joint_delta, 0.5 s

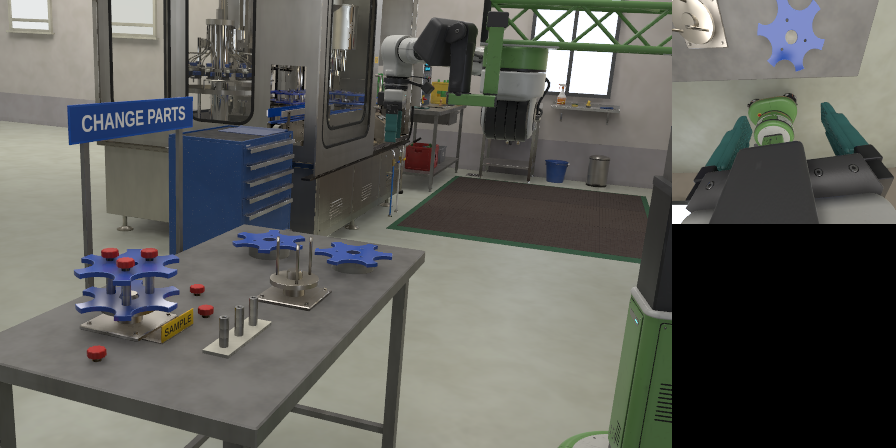R joints 99 102 -69 137 113 -95 41, 617 -222 397, 0 0 -100, 0 -100 0, 94. Torso joints 538. Base. Camera 405 1628 604, 18 -95 -24, -98 -20 5

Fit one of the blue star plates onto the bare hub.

R501500501500501500500500 B558550412
